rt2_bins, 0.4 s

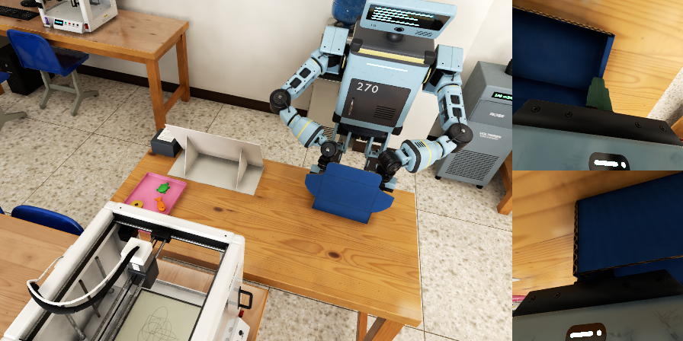R 483 -163 25, 51 -3 -86, 5 100 -1, 10. L 492 70 90, 0 -2 -100, 5 100 -2, 0. Base. Camera 1653 -191 1219, -71 -16 -69, -27 96 6

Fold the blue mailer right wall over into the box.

0 129 128 146 130 149 128 196 128 128 128 128 128 128 255 128 128 128
